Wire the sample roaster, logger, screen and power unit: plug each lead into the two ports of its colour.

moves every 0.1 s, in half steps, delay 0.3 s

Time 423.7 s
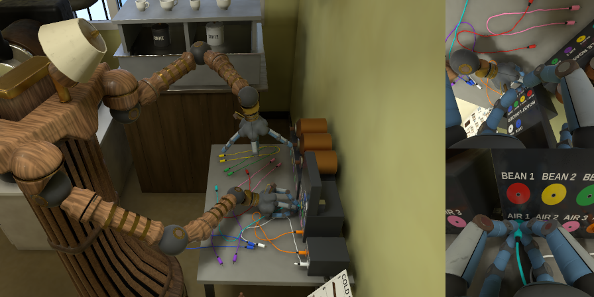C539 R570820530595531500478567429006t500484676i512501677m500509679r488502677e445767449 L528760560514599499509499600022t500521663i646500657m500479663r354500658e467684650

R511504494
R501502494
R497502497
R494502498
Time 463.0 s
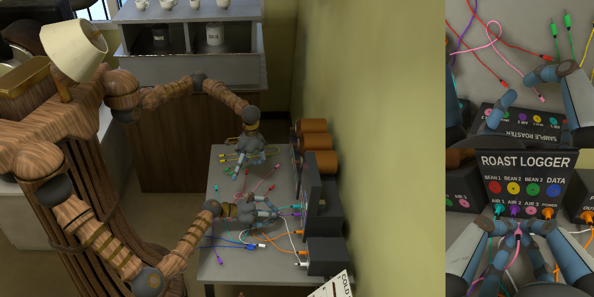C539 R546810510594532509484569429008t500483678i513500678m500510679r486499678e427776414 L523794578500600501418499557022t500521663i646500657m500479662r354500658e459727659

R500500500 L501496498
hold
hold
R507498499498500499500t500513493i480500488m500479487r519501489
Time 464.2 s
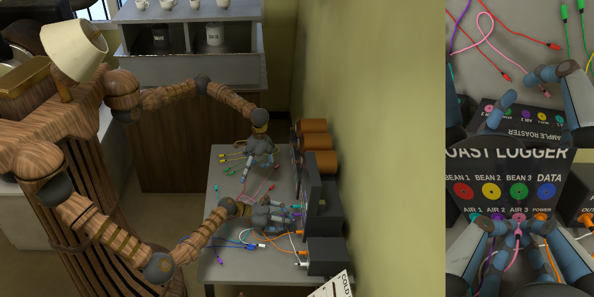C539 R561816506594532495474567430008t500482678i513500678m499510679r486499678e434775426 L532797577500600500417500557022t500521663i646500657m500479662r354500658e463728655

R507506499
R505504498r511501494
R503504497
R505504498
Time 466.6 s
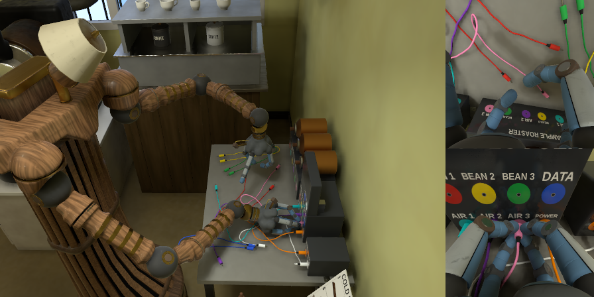C539 R568820506595531495475567430006t500485676i511503677m498510679r486501677e437774431 L531797577500600500418500557022t500521663i646500657m500479662r354500658e463728655

R511504496
R500502496
R497502497
R494502498
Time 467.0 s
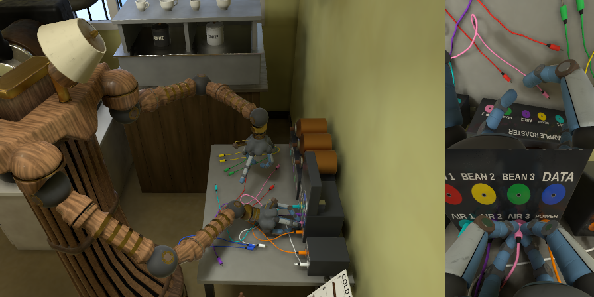C539 R569820506595531495475567430006t500485676i511503677m498511679r486501677e437774432 L531797577500600500418500557022t500521663i646500657m500479662r354500658e463728655

hold
hold
hold
hold
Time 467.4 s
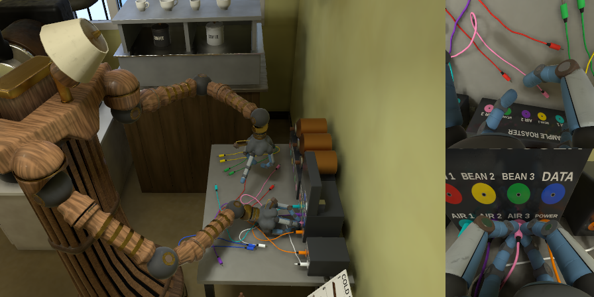C539 R568820506595531495475567430006t500485676i511503677m498510679r486501677e436774431 L532797577500600500417500556022t500521663i646500657m500479662r354500658e463728655

R498502499t500534473i452497454m502448448r549499453 L510500498
R501502498t500521484i468497472m502464468r534499471 L523504497
Rt500492498i504497495m502503493r498499494 L545508496e526498474
Rt500475502i533498502m502534500r470499501 L565512495e535496465
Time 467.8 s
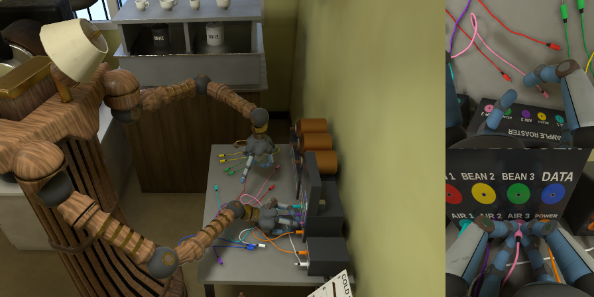C539 R568820506595531495475567430006t500485676i511503677m498510679r486501677e436774431 L532797577500600500417500556022t500521663i646500657m500479662r354500658e463728655

Rt500470503i538499503m502540501r464500502 L579520495e541502455
Rt500466505i535499504m501537504r461501504 L580528496e542512448
R494506498t500469504i524499503m499527502r466503502 L570540495e533518453
R494510499t500472505i519498504m498523503r471503502 L554550497e526522459
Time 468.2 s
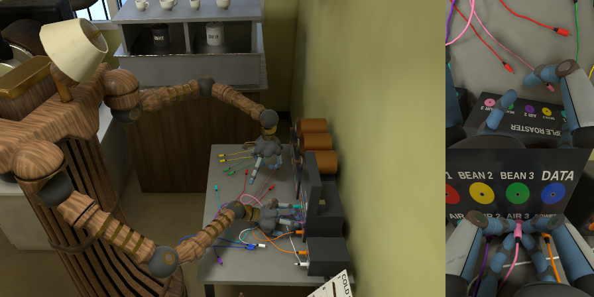C539 R569820506595531495475567430028t500475674i525501675m500523676r478498674e436774431 L544800576499600500418499557022t500521663i646500657m500479662r354500658e468728650

R485510500t500476505i515498504m498522503r473504502 L529546497e513522475
R475510502t500494503i500499501m499503501r496503501 L513532499r499496499
R459506504t500511499i484500496m500489498r512503498 L504518500499504497500r497496498
R441496505t500524495i472500492m500480494r522503494 Lr496495497
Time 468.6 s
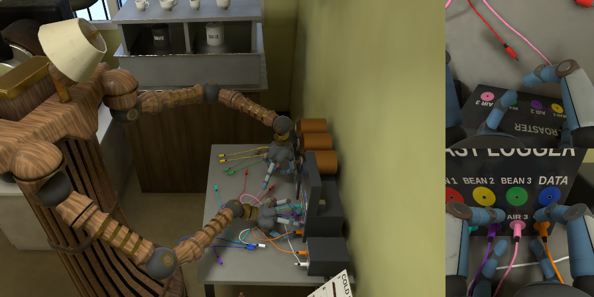C539 R567818506595531496475567431071t500451676i549501677m501542676r456497676e436774430 L557809576499600500417499556022t500521663i646500657m500479662r357505660e476731641

R428470506499494497500i479500493 Lr494494495
R419448506500486496500t500496503i510500504m498514504r486502505 L499498502r493493494
R411450514503476493500i517500506r480500507 Lr491492492
R406464525504468491500m500519506r482500506 Lr491492492
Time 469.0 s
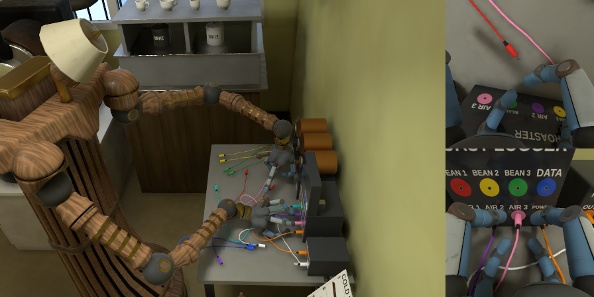C539 R558817506595532496475567430050t500460675i534500674m501530673r469499673e433776426 L558812575501600501416500554022t500521663i646500657m500479662r359507662e476733640

R402484534505460489500e441510429 Lr490491491
R402496540506454487500t500499500 Lr490491491
R401502542506450485500 Lr490490490
R401502542506450485500 Lr489490489
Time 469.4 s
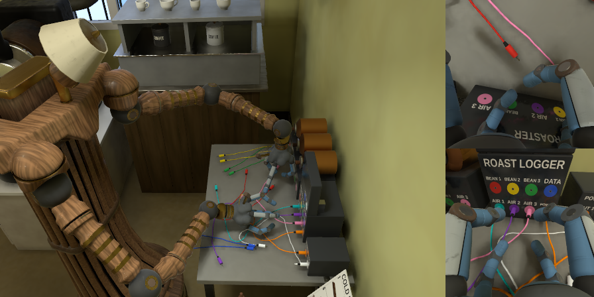C539 R539808511595526515492569428073t500453679i546500678m500546679r453500679e424777411 L557812575501600501416500554022t500521663i646500657m500479662r359505661e476733640

R400504544506450485500 Lr488489489
R402502545507452488500e430526470 Lr487489488
R405502544507458490500e428536484 Lr487488488
R411502540504466491500e434538496
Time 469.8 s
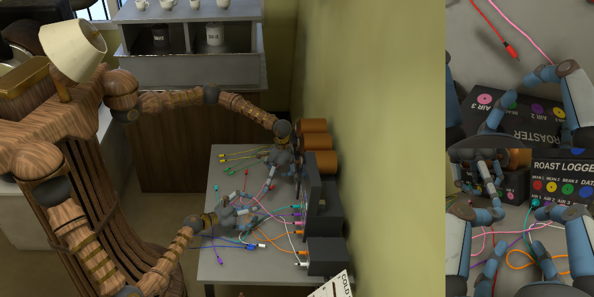C539 R517808521586515548524572434075t500452679i547500678m500547679r453500679e411779397 L557812575500600501415500553022t500521663i646500657m500479662r358503660e475733640

R432502532502476494500 Lr487489487
R458498521502486496500 Lr488489487
R480498511501492498500
R493500501 Lr486490485
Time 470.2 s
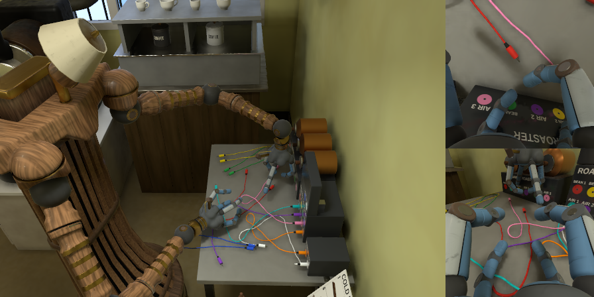C539 R498808531571507570546571447075t500452679i547500678m500547679r453500679e397785393 L557812575500600500415500552022t500521663i646500657m500479662r357501660e475733640

Lr485490485
hold
hold
L500502500r485490484
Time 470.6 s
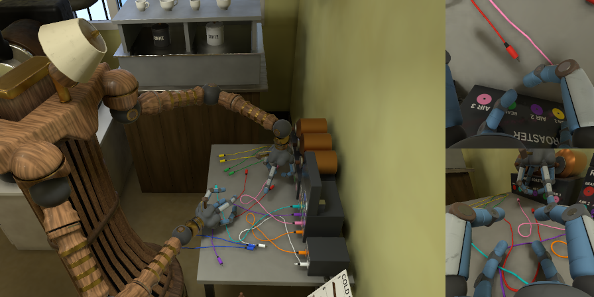C539 R494808533567506574549571449075t500452679i547500678m500547679r453500679e394787393 L557812575500600500415500552022t500521663i646500657m500479662r357500660e475733640

L493512497r484490483
L483528495500514500500
L475542492497514501500
L479548493r492494490
L483546493497512503500r496495495e499522493
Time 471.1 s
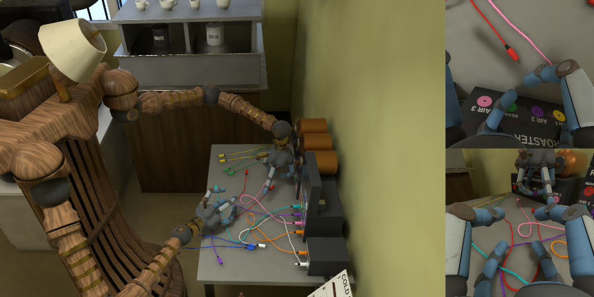C539 R494808533567506574549571449075t500452679i547500678m500547679r453500679e393787393 L556814575501600501415500552022t500521663i646500657m500479662r353498656e475734640

L489534495r498497497
L493524495r499498499
L496520498r500500501
L496516498r502501503
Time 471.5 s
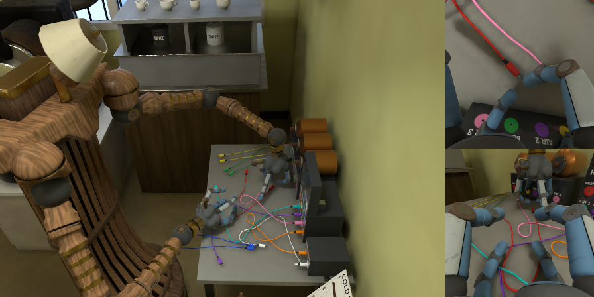C539 R494808533567506574549571449075t500452679i547500678m500547679r453500679e394787393 L552823573501600500417501555022t500521663i646500657m500479662r343492645e473739641

L497512497r504502504
L497508497r505502506
L498502499r507507508
hold
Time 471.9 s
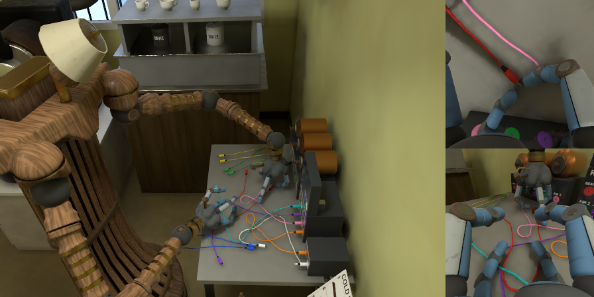C539 R494808533567506574549571449075t500452679i547500678m500547679r453500679e393787393 L552828573502600501418501557022t500521663i646500657m500479662r342492645e472742640

Lr506505506
hold
hold
R498498499 L493498497t500498500m500502500
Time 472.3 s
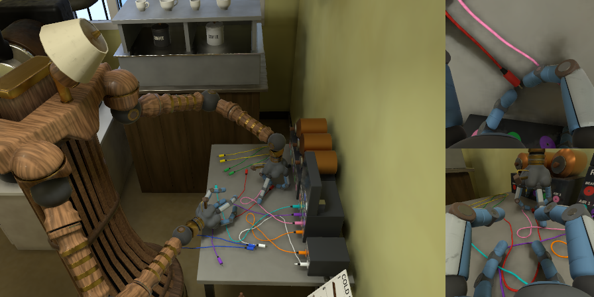C539 R494808533567506574549571449075t500452679i547500678m500547679r453500679e393787393 L552829573500600500418500558022t500521663i646500657m500479662r351498655e472742640

L492498494t500495500m500504500
L493496497m500505500
L494496498t500495500m500505500
Lt500495500m500505500
